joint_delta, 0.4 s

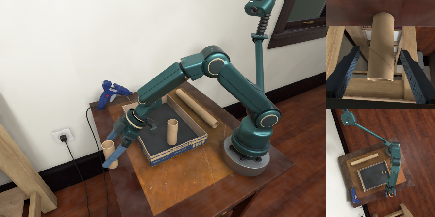R joints -19 42 86 53 16 -65, 434 173 663, 54 41 -73, -60 80 0, 68. Camera 156 452 1108, 24 -76 -60, -95 -30 1

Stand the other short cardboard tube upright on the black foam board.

R501502498502501498463
